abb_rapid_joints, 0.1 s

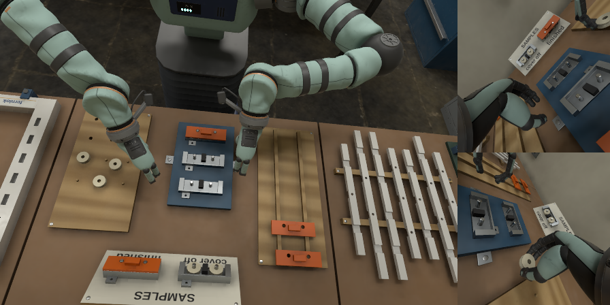R joints 124 54 -120 101 89 -29 56, 580 -85 59, 0 0 -100, 83 56 0, 23, tips 12 19 105, 20 55 106, 6 55 105. L joints 92 62 -74 117 83 -91 107, 541 132 66, 0 1 -100, -100 2 0, 25, tips 13 -21 104, 20 -58 105, 5 -58 105. Torso joints 177. Camera 816 52 677, -44 8 -90, -5 99 11
T_ROB_R: MoveAbsJ [124.4,53.6,-120.1,101.4,89.4,-29.5,56.5], vmax, fine, tool0;
T_ROB_R: g_MoveTo 23.0;
T_ROB_R: Set_thumb [12.1,19.2,104.6];
T_ROB_R: Set_index [20.1,54.9,105.6];
T_ROB_R: Set_middle [5.6,54.7,104.7];
T_ROB_L: MoveAbsJ [91.8,61.8,-74.1,117.0,82.7,-91.2,106.8], vmax, fine, tool0;
T_ROB_L: g_MoveTo 24.7;
T_ROB_L: Set_thumb [12.9,-20.8,103.9];
T_ROB_L: Set_index [19.8,-57.9,104.7];
T_ROB_L: Set_middle [5.4,-58.3,105.0];
Set_torso [177.5];

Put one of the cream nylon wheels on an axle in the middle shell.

T_ROB_R: MoveAbsJ [125.9,47.3,-118.1,103.1,83.2,-33.0,70.6], vmax, fine, tool0;
T_ROB_R: g_MoveTo 8.4;
T_ROB_R: Set_thumb [13.6,31.0,101.9];
T_ROB_R: Set_index [19.1,46.8,103.5];
T_ROB_R: Set_middle [5.5,50.2,103.1];
T_ROB_L: MoveAbsJ [89.1,64.6,-72.0,109.5,81.5,-84.4,95.1], vmax, fine, tool0;
T_ROB_L: g_MoveTo 24.6;
T_ROB_L: Set_thumb [13.1,-21.0,103.9];
T_ROB_L: Set_index [19.7,-58.0,104.6];
T_ROB_L: Set_middle [5.4,-58.4,105.0];
